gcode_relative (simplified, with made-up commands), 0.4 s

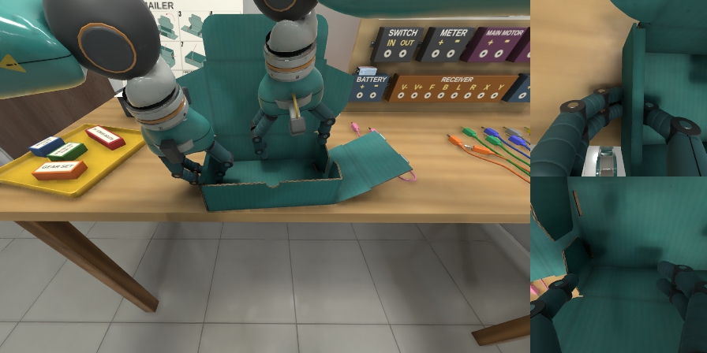R 510 -50 64, 31 -13 -94, -6 99 -16, 94, tips 0 -58 146, 12 54 147, -12 54 146. L 462 109 26, 32 -7 -95, 3 -100 9, 5, tips 0 21 145, 12 -1 145, -12 0 145. Base. Head 0 42. Camera 191 0 266, 74 0 -67, 0 -100 0

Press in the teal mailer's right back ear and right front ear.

T1 G91 G1 X-2.2 Y1.0 Z-2.6 A0.0 B0.2 C-0.1 S79.4
T1 M100 (thumb) 0.0 2.7 -0.6
T2 G91 G1 X0.0 Y0.0 Z0.0 A0.0 B0.0 C0.0 S0.0
